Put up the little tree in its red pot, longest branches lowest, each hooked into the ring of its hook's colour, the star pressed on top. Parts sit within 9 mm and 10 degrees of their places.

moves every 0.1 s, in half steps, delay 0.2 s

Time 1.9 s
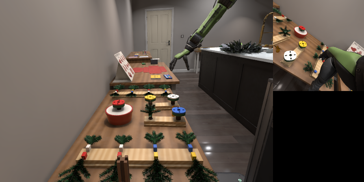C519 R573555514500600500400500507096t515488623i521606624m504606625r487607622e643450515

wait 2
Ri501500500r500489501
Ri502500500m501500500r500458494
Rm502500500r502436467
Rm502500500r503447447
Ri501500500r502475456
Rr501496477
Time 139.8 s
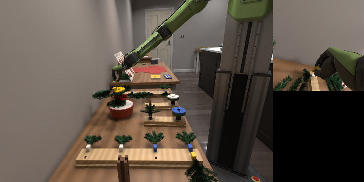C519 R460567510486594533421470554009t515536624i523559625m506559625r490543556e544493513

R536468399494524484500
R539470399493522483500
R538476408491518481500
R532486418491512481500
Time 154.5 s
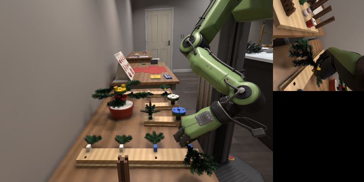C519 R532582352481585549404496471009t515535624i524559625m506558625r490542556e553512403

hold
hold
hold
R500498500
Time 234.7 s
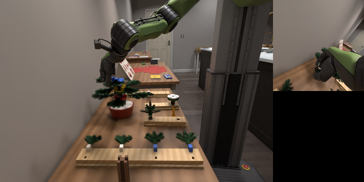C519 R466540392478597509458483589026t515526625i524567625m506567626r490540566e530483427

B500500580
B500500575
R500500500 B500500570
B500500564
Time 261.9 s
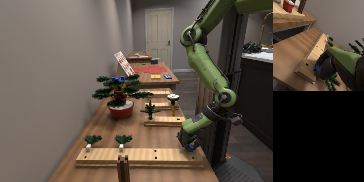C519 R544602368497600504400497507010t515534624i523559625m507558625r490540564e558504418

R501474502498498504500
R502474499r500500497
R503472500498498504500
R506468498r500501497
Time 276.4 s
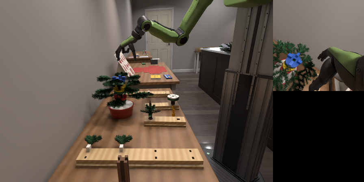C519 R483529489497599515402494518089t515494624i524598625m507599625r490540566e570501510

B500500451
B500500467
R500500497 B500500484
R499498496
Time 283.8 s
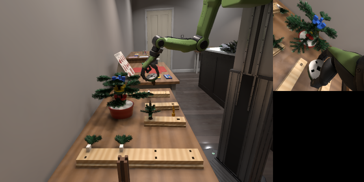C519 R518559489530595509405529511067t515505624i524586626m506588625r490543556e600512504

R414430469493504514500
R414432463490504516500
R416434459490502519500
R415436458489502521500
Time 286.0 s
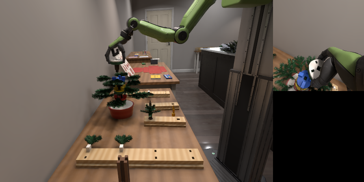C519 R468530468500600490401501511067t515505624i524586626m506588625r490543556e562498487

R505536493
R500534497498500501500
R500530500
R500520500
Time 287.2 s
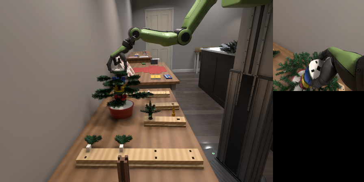C519 R469542464500599488400501509067t515505624i524586626m506588625r490543556e565501485

R500506500t502519499
R500512500
R500512500
R500510500
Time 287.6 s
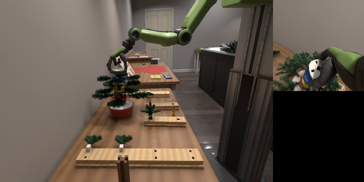C519 R469543464500599488400501509067t515505624i524586626m506588625r490543556e565501485

hold
R502502499500500500500t500514500i499493500m500493500
Rt500505500i500498500m500498500
Rt500499500i500501500m500501500
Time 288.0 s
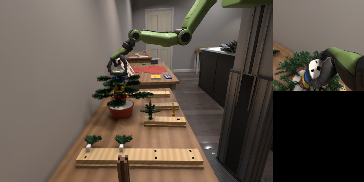C519 R469545464500599488400501509067t516505624i524586626m506588625r490543556e565501485

R500500500t500498500i500502500m500502500
Rt500497500i500503500m500503500
Rt500496500i500504500m500504500
Rt500493500i500509500m500508500r500498504
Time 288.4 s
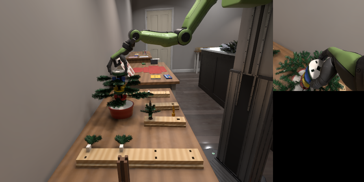C519 R469545464500599488400501509072t516503624i524588626m506590625r490543556e565501485

Rt499494500r500499505
Rt499497500r500500506
Rr500499506
R500498500
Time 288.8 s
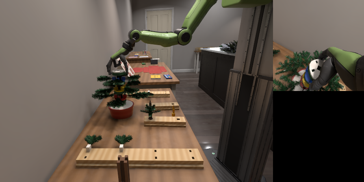C519 R469545464500599488400501509087t515496624i524597626m506597625r490541560e565501485

R500486500r500499503
R500474500
R500468500r500500501
R500468506t500505500i500497500m500496500
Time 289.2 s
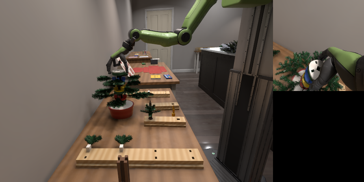C519 R469543464500599488400501509087t515496624i524597626m506598625r490540565e565501485

R500474527506502500500t500512500i500489500m500488500
R501482552510504502500t500512500i500489500
R504498577513506502500t500511500i500489500m500488500
R506512591515506502500t500511500i500489500m500488500
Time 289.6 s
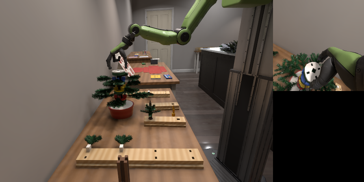C519 R469537468500600491401501510073t515503625i524591626m506591625r490540566e565500486

R508522603517506504500t500511500i500489500m500488500
R513532609517506504500t500510500i500488500m500488500
R520542605517504504500t500509500i500489500
R528550601515504502500t500509500i500494500m500494500
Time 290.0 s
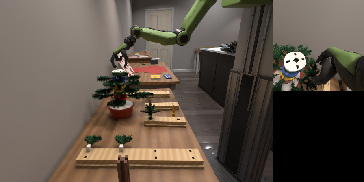C519 R471540488497600502401497514046t515516624i524577626m506576626r490540566e567501497

R537558593514502501500t500503500i500496500m500496500
R543566585511502501500t500503500
R553574576510500502500t500503499i500496499m500497499
R559576568508500501500t500502500i500499500m500499500
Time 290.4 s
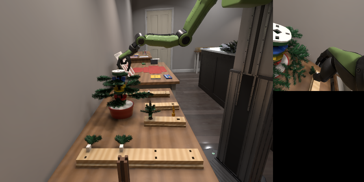C519 R477551508496599513402494516029t515524625i524569626m506568626r490540566e575503509

R565578562
R569576557504498499500m500501500
R574574554
R577572552503496500500
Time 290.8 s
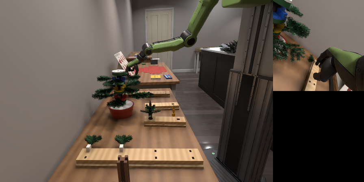C519 R490567522496598517402493516026t515526624i524567626m506567625r490540566e586504518

R579568548502496499500
R580564542
R573560534500498497500
R563552527500496497500
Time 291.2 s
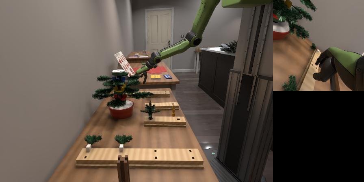C519 R506582533496598519401493513027t515526625i524567626m506568625r490540566e597505524

R547544514
R532536506499498498500
R517520501
hold
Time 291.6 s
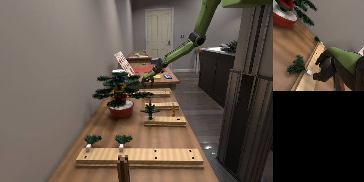C519 R518592538497598518401495511027t515526625i524567626m506568625r490540566e604505526

R500500497
hold
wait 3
R498516491499500498500
R495530483499498498500
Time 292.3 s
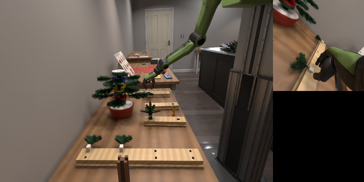C519 R519594538497598518401495511027t515526625i524567626m506568625r490540566e605505525

R497536484499498498500
R498530491t500505500i500495500m500496500
R500518497t500506500i500494500
Ri500494500m500495500
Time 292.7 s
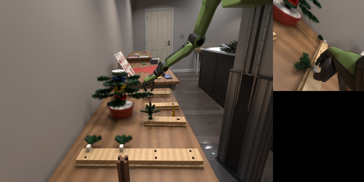C519 R519599535498598517401496510027t515526625i524567626m506568625r490540566e601506521

Rt500505500i500493500m500495500
Rt500505500i500494500m500495500
R500500500500500500500t500505500i500493499m500495500
Rt500500499i499499499m500495500
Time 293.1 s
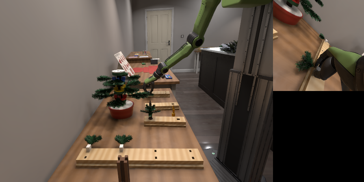C519 R519602535498599517401496510015t515532625i524561626m506562625r490540566e599507520

Rt500506498i499495498m500498499
Rt501514495i498492497m499496497r500500498
Rt502522493i498489497m499493496r500500497
Rt503522492i498488496m499492496
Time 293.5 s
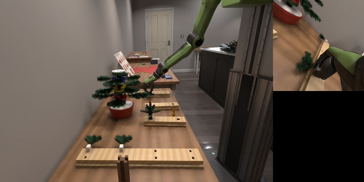C519 R519601535498599517401496510011t515532625i524558626m507559626r490540566e599507520

R500492500r500500497
R500486500t503520493m500491496r500500497
R500482500
R502482499r500500497
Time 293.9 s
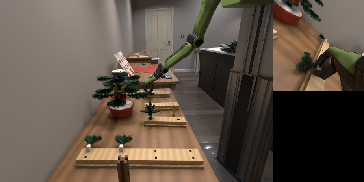C519 R519601535498599517401496510009t515535624i525558626m506559625r490540563e599507520

R502482499500500500500
R499478498
R496468501500502500500r500501498
R490458506500506500500
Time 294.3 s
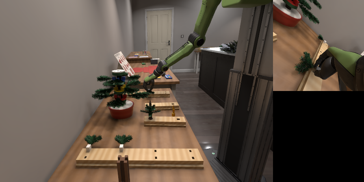C519 R519597535498599517401496510009t515535624i525557626m507559625r490540559e602506522

R477446525502516499500
R465438545503528495500r500501498
R454430559503538495500
R452426566503546495500
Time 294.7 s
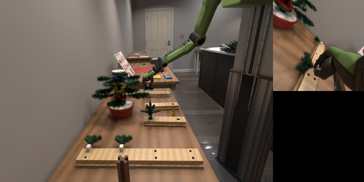C519 R517589537499598518401496516009t515535624i525557626m507559625r490541557e604504527

R453420568503548497500
R457418567504550499500
R464412569503552500500
R469408567504554502500
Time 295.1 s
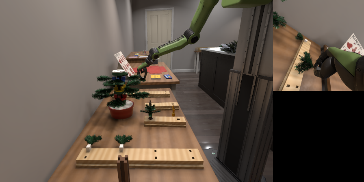C519 R508574550508598518411499545009t515535624i525557626m507559625r490542556e595500532

R476406564504552505500t504520493r500501500
R483404560504552505500
R492408555504550505500
R497416548505546506500
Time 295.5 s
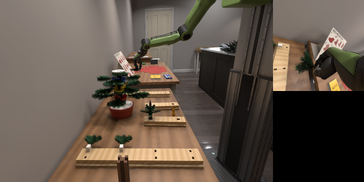C519 R501555564513598516434496575009t515535624i525557626m507559625r490542556e584493536

R500428537504540507500
R503444527504530505500
R505468514501518502500
R502488506
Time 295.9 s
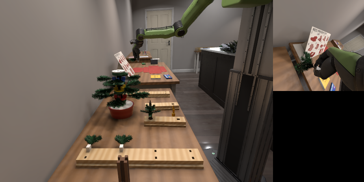C519 R499538574514598514463492593009t515535624i525557626m507559625r490543556e577487540

hold
hold
hold
B500500507
B500500519
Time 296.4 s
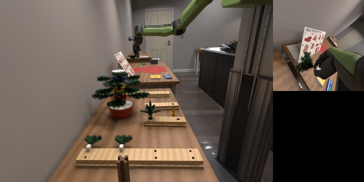C519 R500534576514598514471491595009t515535624i525557626m507559625r490543556e575485541

R500500497 B500500533
B500500546
R499498496 B500500557
R499498496t505520492i496488495 B500500566
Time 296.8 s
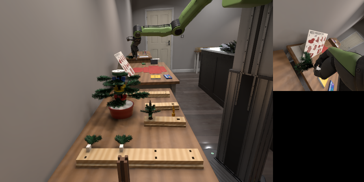C519 R494534569514598514466491594009t515535624i525557626m507559625r490543556e571485537

B500500572
R500500497500498500500 B500500576
B500500579
B500500578
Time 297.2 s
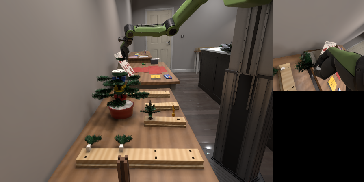C519 R475534540511598517450491586009t516535624i524558626m507559625r490543556e556485524

B500500576
B500500569
B500500561
Rt503520493 B500500551
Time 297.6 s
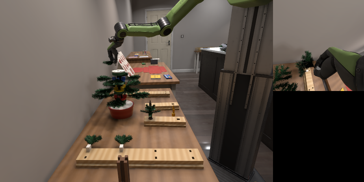C519 R458534501507598519431491572009t516535624i523558626m507558625r490543556e542485503

B500500540
R500500503 B500500527
B500500514
R501500504500502500500
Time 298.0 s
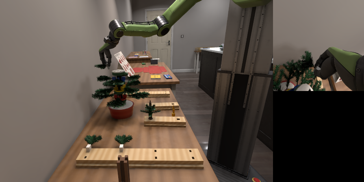C519 R453534472504598520421491560009t516535624i523558626m507558625r490543556e535485488

hold
hold
Rt502520493
hold
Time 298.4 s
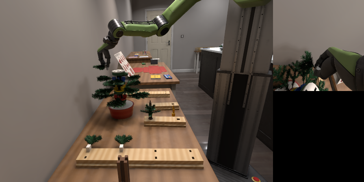C519 R452534468503598520420491559009t516535624i523558626m507558625r490543556e534485485

hold
hold
R505488503498510501500
R511478504498522501500
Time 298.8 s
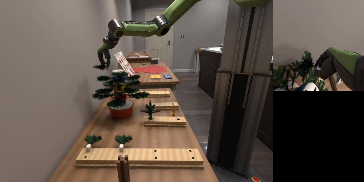C519 R452534469503598520420491559009t515535624i523558626m507558625r490543556e534485485

R520470501497528503500
R527472495497530503500
R531482486496524501500
R528492481496514501500
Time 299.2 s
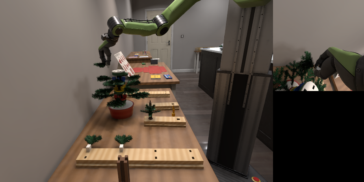C519 R455530469505598518428491569009t515535624i523558626m507558625r490543556e533484485

R518498487497506500500
hold
hold
hold
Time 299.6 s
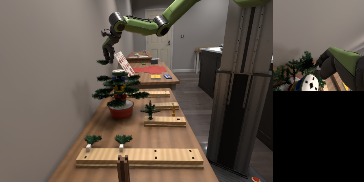C519 R460528466505599515437492577009t515535624i523558626m507558625r490543556e533485484

hold
hold
hold
R511508482496502498500
R520518469493502498500
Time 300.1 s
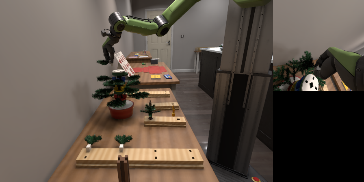C519 R460528466506599515437492577009t515535624i523558626m507558625r490543556e533485484

R520524469493500498500
R514526480494500500500
R508522491
R503514497
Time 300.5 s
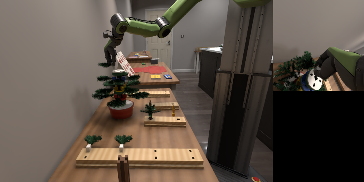C519 R463532460507599511437496578009t515535624i523558626m507558625r490543556e535487482

R500512500t501520493i498488496
R499514498498500501500
hold
R500502500
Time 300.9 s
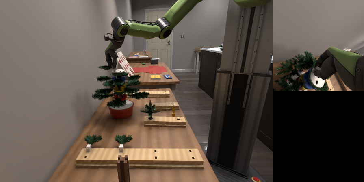C519 R464535460507599509437497578009t515535624i523558626m507559625r490543556e536489481

R500500500
hold
hold
R502504499
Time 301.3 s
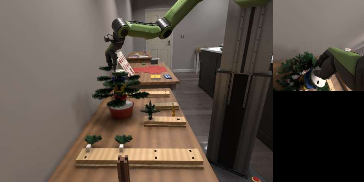C519 R464536460506599509437497578009t514534624i523558626m507559625r490543556e536489481

R502510499500498500500
R500512500
R500510500500500500500
R500506500
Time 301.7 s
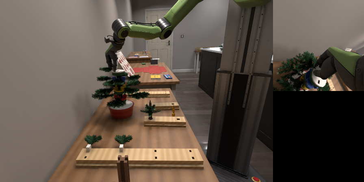C519 R464537460507599509437497577009t514534624i523558626m507559625r490543556e537489481

Rt502515495i499492497m499494497
R500500500500500500500t501505499i500497499m500498499
Rt500499500i500501500m500501500
Rt500498500i499502500m500502500
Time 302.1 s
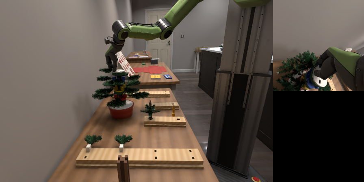C519 R464538460507599508437498577009t514534624i524558626m506559625r490543556e537490481

Rt500497500i499503500m500503500
Rt500496500i499504500m500504500
Rt500494500i500508500m500506500r500498504
Rt501496499i500506499m500504500r500499505
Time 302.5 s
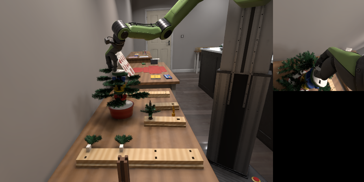C519 R464539460507599508437498577015t514531625i523560626m506562625r490543556e537490481

Rt501498500r500499505
Rr500499506
R502498499i501500500r500499505
R502488499r500499504
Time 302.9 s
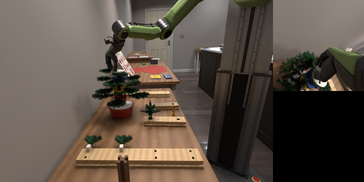C519 R464539460507599508437498578025t515527624i523567625m506566625r490542561e537490481

R502478499503500500500
R500472500
R500472500t500499500i500501500m500501500r500500501
R496468495501498504500
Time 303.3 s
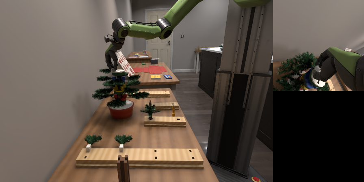C519 R464536460507599509437497577025t515527625i524567625m506566625r490540565e536489481

R493464492499496508500
R488468489496492514500
R482478486495490515500
R488488489495492510500
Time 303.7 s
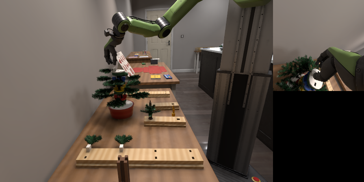C519 R462529459502600510435494576027t515526625i524568625m507567625r490540566e535488482

R496496495498496504500
hold
hold
B500500501
